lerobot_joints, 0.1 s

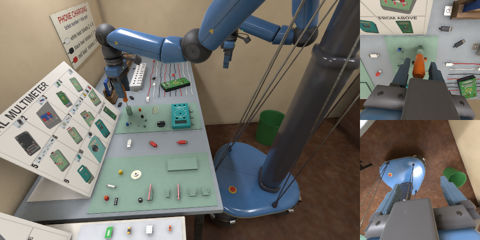R joints 10 -26 131 0 -105 -10, 265 -250 99, 0 0 -100, 0 -100 0, 94. L joints 3 33 67 0 -100 10, 625 239 125, -1 -1 -100, 22 -98 0, 46. Torso joints 756. Base. Camera 153 751 509, 30 -70 -65, -93 -36 -4
{"right_j1.pos": 10.2, "right_j2.pos": -26.4, "right_j3.pos": 131.3, "right_j4.pos": -0.3, "right_j5.pos": -104.8, "right_j6.pos": -10.2, "right_grip.pos": 100, "left_j1.pos": 2.5, "left_j2.pos": 32.8, "left_j3.pos": 66.7, "left_j4.pos": 0.3, "left_j5.pos": -99.9, "left_j6.pos": 10.1, "left_grip.pos": 49, "t1.pos": 756.5, "forward.pos": 0.0, "left.pos": 0.0, "turn_left.pos": 0.0}

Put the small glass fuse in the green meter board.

{"right_j1.pos": 10.2, "right_j2.pos": -26.5, "right_j3.pos": 131.3, "right_j4.pos": -0.3, "right_j5.pos": -104.8, "right_j6.pos": -10.2, "right_grip.pos": 100, "left_j1.pos": 2.5, "left_j2.pos": 33.4, "left_j3.pos": 71.3, "left_j4.pos": 0.3, "left_j5.pos": -105.2, "left_j6.pos": 10.1, "left_grip.pos": 49, "t1.pos": 756.5, "forward.pos": 0.0, "left.pos": -0.1, "turn_left.pos": 0.0}
